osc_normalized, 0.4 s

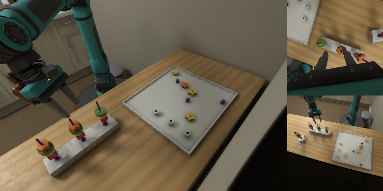R 578 -305 203, 27 21 -94, 61 -79 0, 46. Camera 974 -306 540, -58 42 -70, 63 77 -6

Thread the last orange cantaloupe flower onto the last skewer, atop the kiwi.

[0.049, 0.559, -0.101, -0.001, -0.004, 0.217, 0.21]
